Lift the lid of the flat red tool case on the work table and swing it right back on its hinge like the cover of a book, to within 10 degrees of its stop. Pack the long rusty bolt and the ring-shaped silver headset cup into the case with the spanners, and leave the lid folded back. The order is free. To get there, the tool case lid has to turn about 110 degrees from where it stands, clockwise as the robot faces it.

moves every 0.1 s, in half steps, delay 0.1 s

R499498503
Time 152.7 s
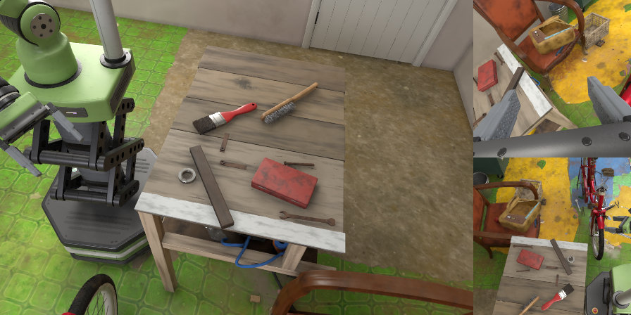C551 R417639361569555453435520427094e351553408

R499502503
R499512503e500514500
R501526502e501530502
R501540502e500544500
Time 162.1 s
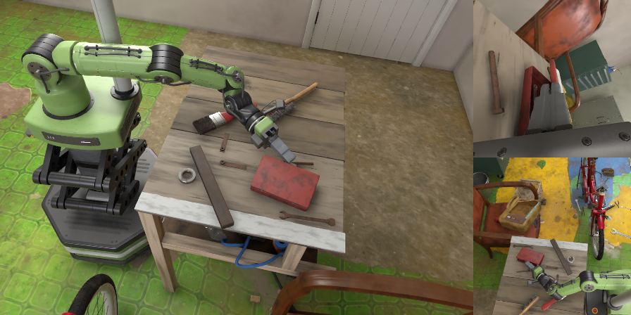C551 R548682397566522428487409461001e459637440

R487472487527502480500
R488468483530500481500
R489466480533500485500
R488468479535500484500e474458441
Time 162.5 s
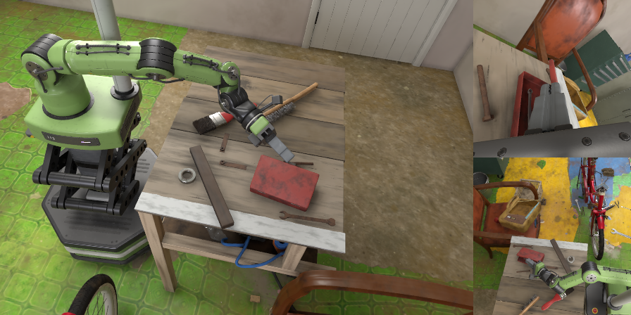C551 R545676393568529433475423442002e455626430

R488470477535500484500
R487474475533500485500
R486476473533500485500
R486478473533500486500
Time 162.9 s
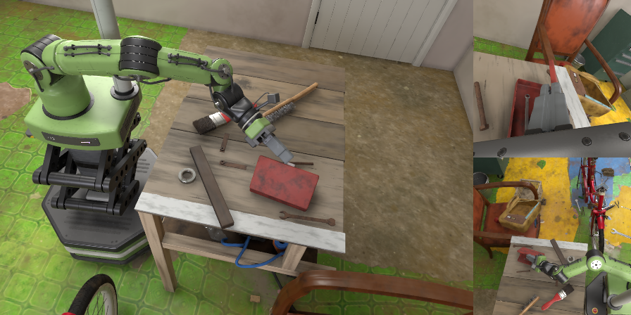C551 R543670387573538443467446422002e448618418

R486478471535500486500
R486482471535500484500
R485484469533500485500
R483486470533500485500
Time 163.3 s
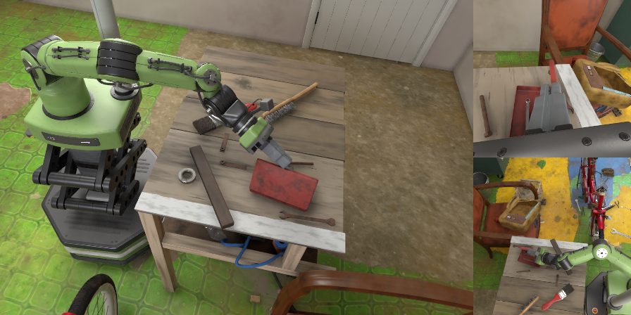C551 R540668381577543452463469413002e439614407

R483488470533500486500
R485492467533500486500
R485494467533500485500
R483496468535500484500
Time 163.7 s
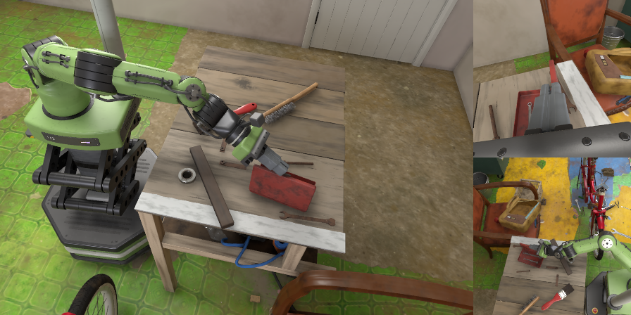C551 R537666374581545463461496408002e431614397

R483500468535500484500
R485502469533500486500
R486504471532500487500
R488504477526500489500
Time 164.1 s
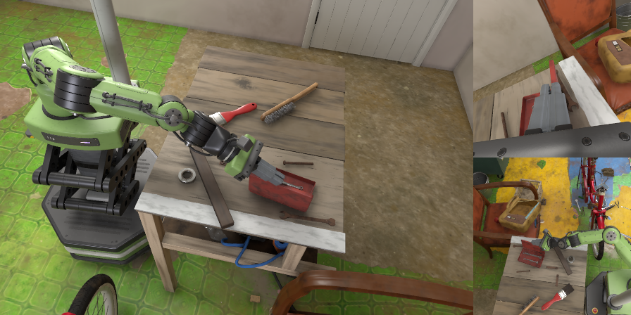C551 R534667367587544476462526411002e423619388

R490504484518500492522
R496502493509500495500
hold
hold
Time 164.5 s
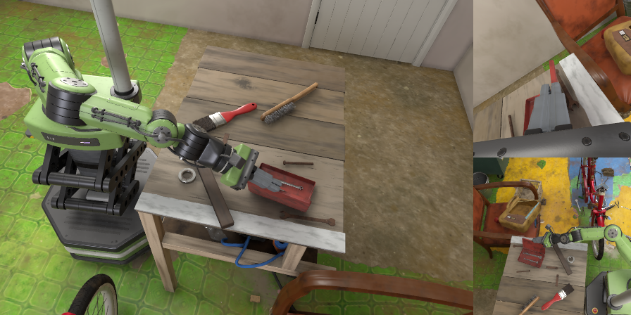C551 R533668365588542479463533413003e420622385

hold
hold
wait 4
R499494503
hold
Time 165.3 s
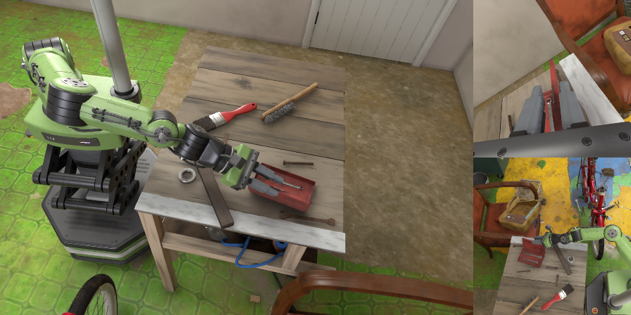C551 R533668365588542478463533413024e420622385

hold
hold
R477486508500500500512
R462474517499498503500
R469472540494492508500
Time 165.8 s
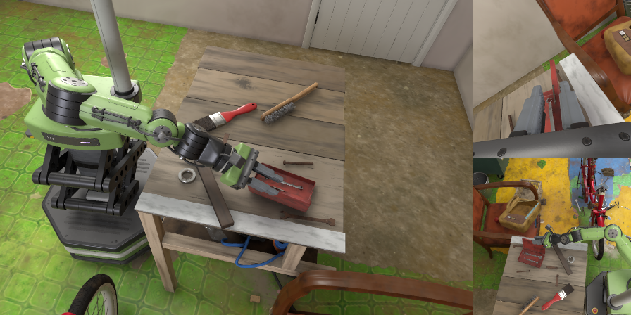C551 R531666366588543478463532413024e417619384

R492484564490482514500
R517502574488478519500
R532518574486476520500
R544534574486476520500
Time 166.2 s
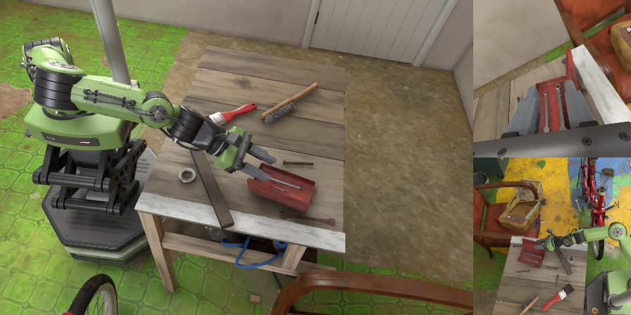C551 R532666380584552487473520406036e421613390

R550546572486476520500
R554554570488478519500
R552554567487480517500
R550554565487480517500
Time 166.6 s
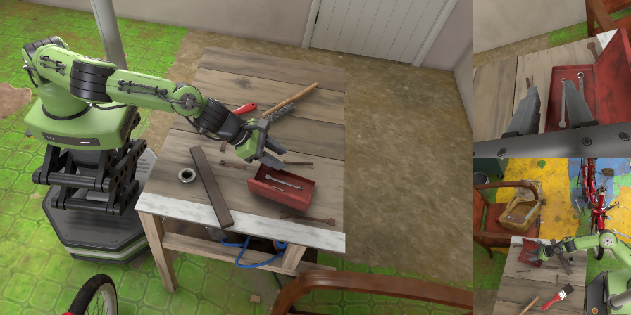C551 R544677395578563495487508401036e437619400

R549550562488480515500
R538540550491484511500
R527528535494490508500
R512512517
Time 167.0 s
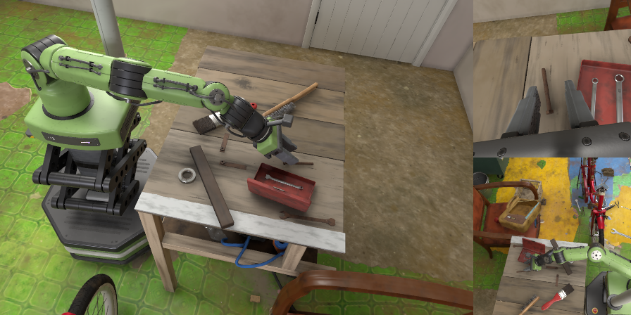C551 R552686405572569500498501400036e449628413

R502502506498500501500
R497496499498500501500
hold
hold
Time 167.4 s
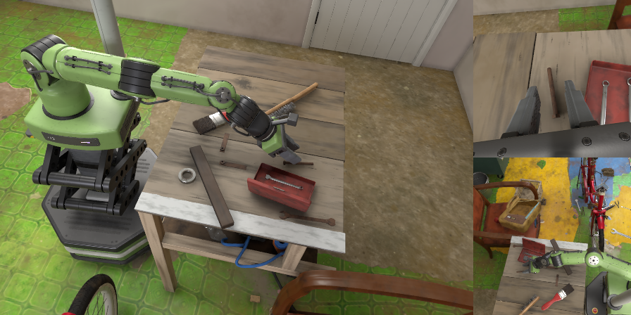C551 R553687406571570500500500400036e450629414

hold
hold
hold
R496498501
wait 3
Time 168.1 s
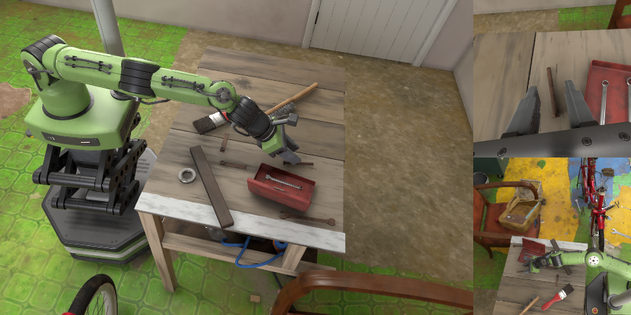C551 R553687406571570499499500400036e450629414

R506516504
R515536507500498500500
R513544508
R506532504
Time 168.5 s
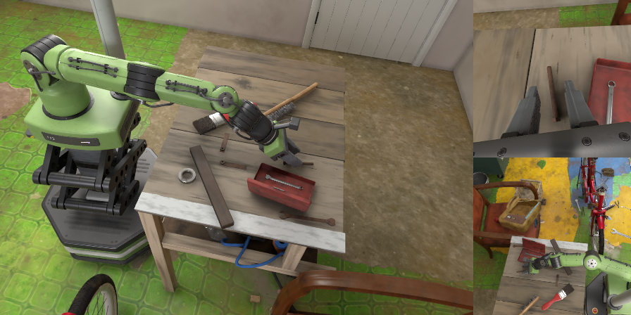C551 R556695407571571500500500400036e452636417

R500516500
hold
hold
R497496503499500498464
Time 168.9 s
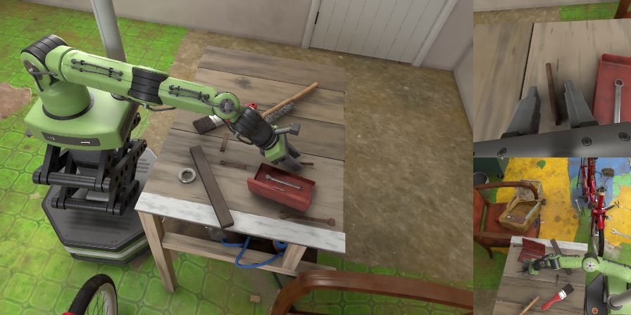C551 R556696406571570500500500400036e453638418

hold
R496498501
hold
hold
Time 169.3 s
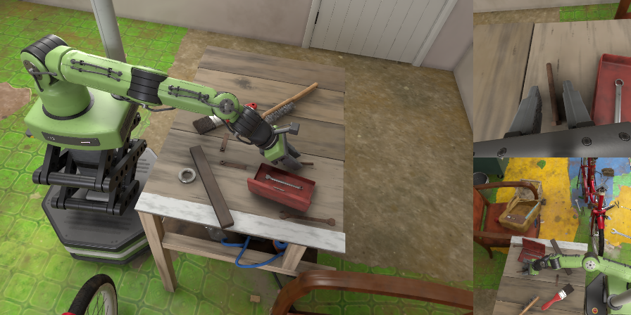C551 R556696407572570500500500400017e452637417

hold
hold
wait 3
R496470495
R492444488500502500500
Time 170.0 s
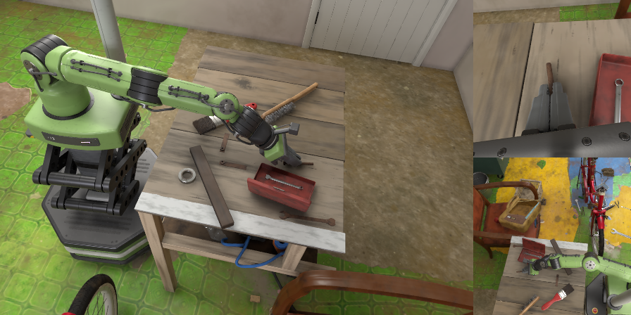C551 R556696407571570500500500400006e452636417

R483440470500514500500
R477456451500528500500
R475478441500536500500
R475494439500538500500
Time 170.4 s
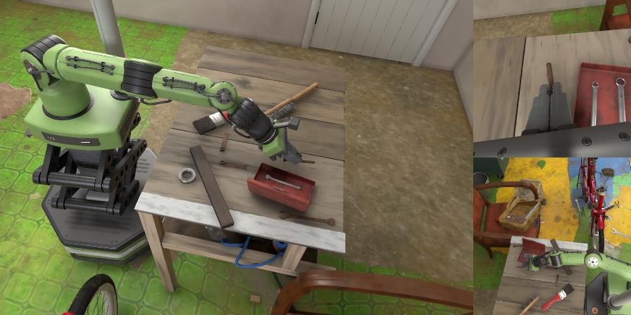C551 R553686398571570490487500401006e450629414

R475502441500538500500
R474502443500536500500
R478502455500530500500
R483500468498522501500
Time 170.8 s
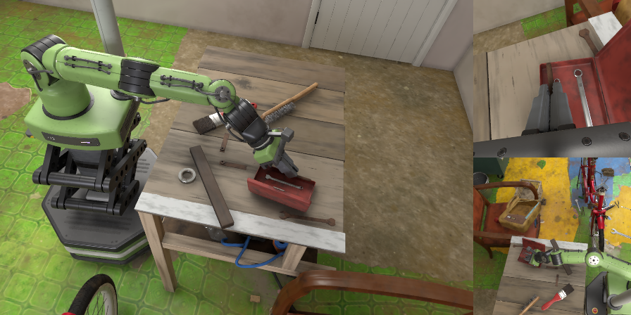C551 R548687386566570472461500408006e450629414

R490500484498512501500
hold
hold
hold
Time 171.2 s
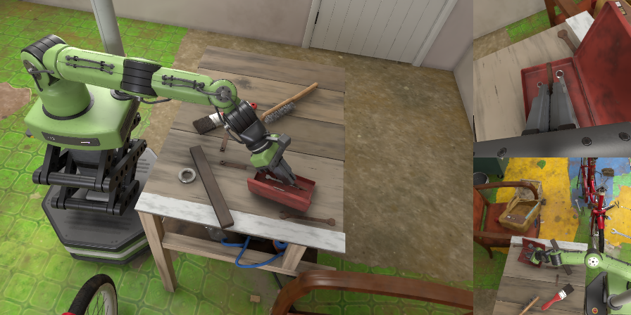C551 R547687382563570467454500411006e450630415

R500516500
R504534499
R504538499
R502526499500500500510
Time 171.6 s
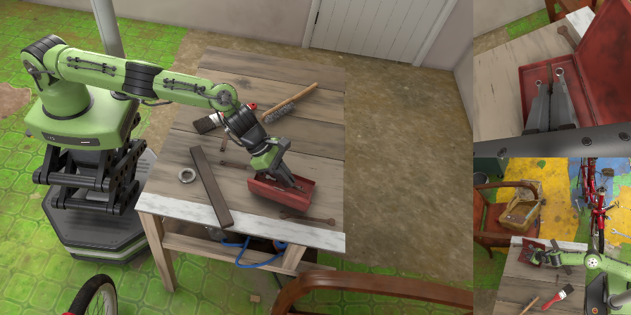C551 R547692382563570467454500411006e452635416

R499512503500500500507
hold
hold
hold
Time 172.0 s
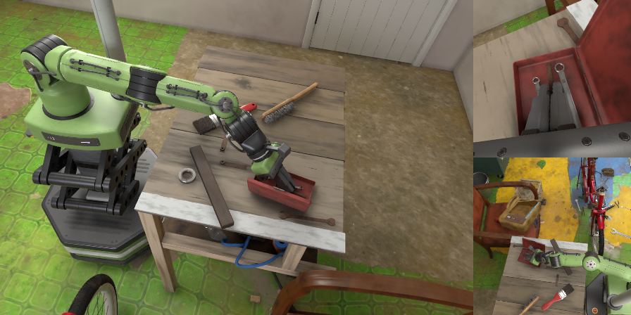C551 R548695382563570467454500411014e452636417

hold
hold
hold
R484476508
R467456514500498500500
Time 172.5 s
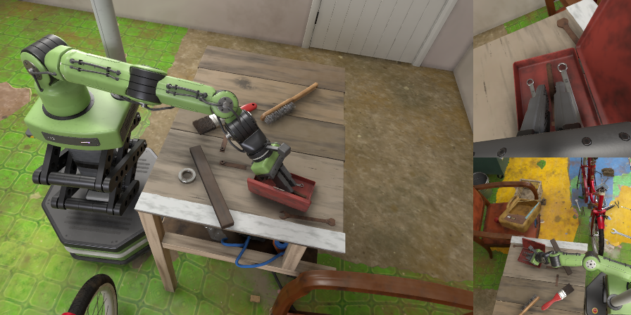C551 R547694383563570467454500411013e451634415

R443446518500494500500
R422454520501488502500
R405470518501482504500
R397490514502476506500e415438436
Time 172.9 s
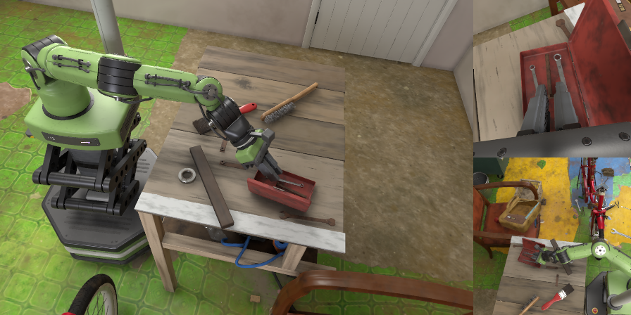C551 R532685386565571472461499408013e437617401

R394500511502474506500
R394504513502472506540
R393506514502472506540
R393504514502470506540
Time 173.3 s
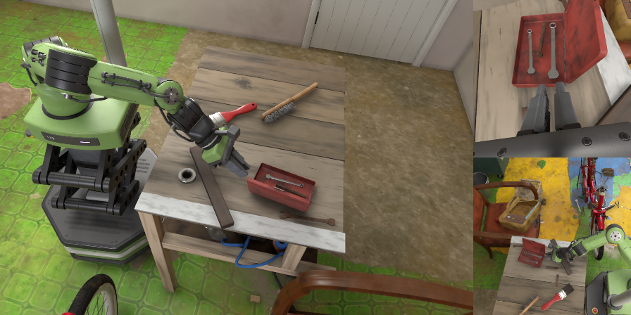C551 R507685389567573487482499402021e418607390

R393502514503468508540
R394504513503468508538
R394504513502468506500
R399504514502470506500
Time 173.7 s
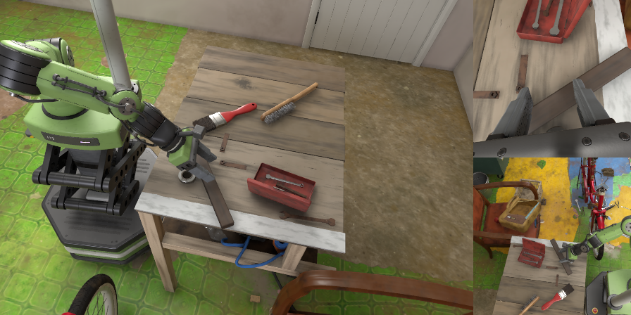C551 R485686391565576502505499400066e398602385

R417502511502476506500e430496488
R444500509501482504500
R470500504
R490498501500496500500
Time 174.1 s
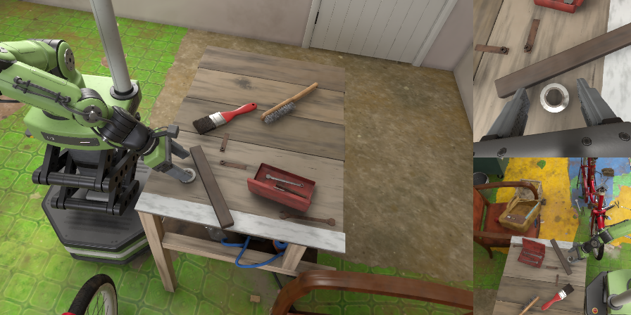C551 R474687392562578509515500401066e387601383

hold
hold
hold
hold
R508520504500494500500
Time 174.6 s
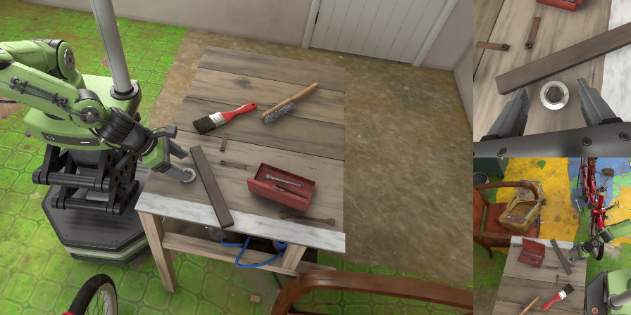C551 R475687392562578510515500401066e387601383

R515540506500488500500
R513546506500488500500
R506534504
R499518504500498500500
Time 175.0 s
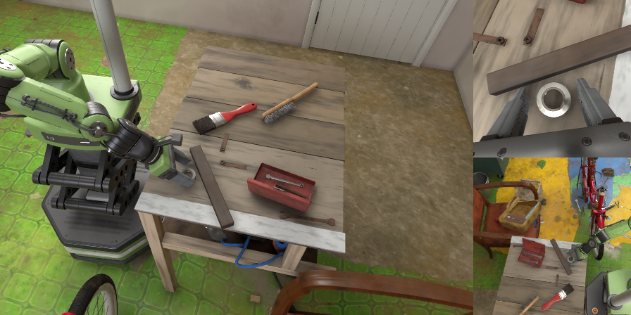C551 R477696393561578514522500403066e391609379

hold
R498498501
R498498501500500500460
R498498501500500500460
R498498501500500500460
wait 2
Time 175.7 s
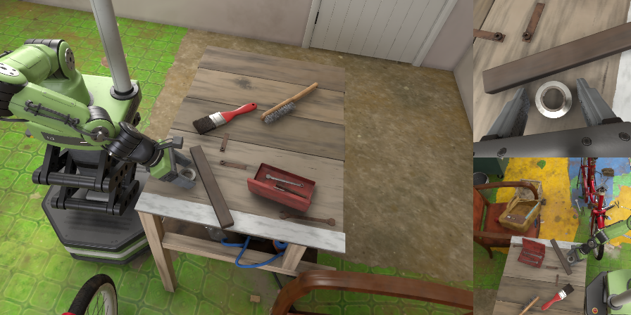C551 R477697393561578515523500403066e391610379

hold
hold
R499496503500500500460
R499496503500500500490
R499496503500500500490
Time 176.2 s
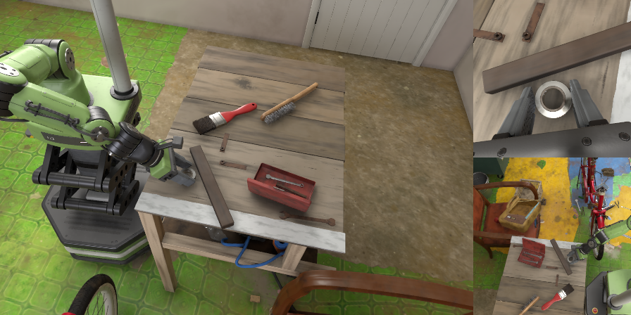C551 R477697393561578515523501403048e391610379

R498498501499500498490
hold
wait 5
R501496502
hold
